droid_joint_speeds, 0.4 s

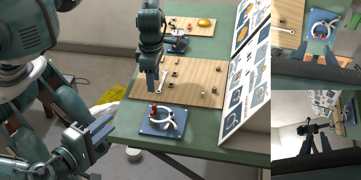R joints 78 72 -94 92 6 58 -18, 487 -231 993, 22 97 1, 0 1 -100, 25. L joints 98 18 -95 87 98 -87 -101, 481 35 923, 1 -1 -100, 20 -98 1, 49. Torso joints 322. Base. Camera 892 -768 1641, -39 66 -64, 89 45 -8

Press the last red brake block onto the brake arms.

[0.00, 0.00, 0.00, 0.00, 0.00, 0.00, 0.00, 0.77, 0.05, 0.00, 0.03, -0.02, 0.05, -0.05, -0.01, 0.07, 0.001, 0.000, 0.000, 0.000]
